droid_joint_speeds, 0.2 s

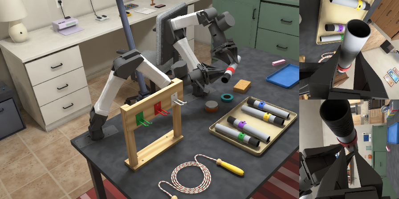R joints 76 33 106 -60 95 -94, 266 272 230, 33 92 20, 12 17 -98, 18. L joints -12 -42 111 72 79 -77, 253 350 244, 64 -6 -77, 73 38 57, 31. Camera 1146 -574 877, -74 39 -54, 51 86 -8

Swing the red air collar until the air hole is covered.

[0.00, 0.00, 0.00, 0.01, -0.02, 0.00, 1.00, 0.00, 0.00, 0.00, -0.02, 0.02, 0.00, 0.72]
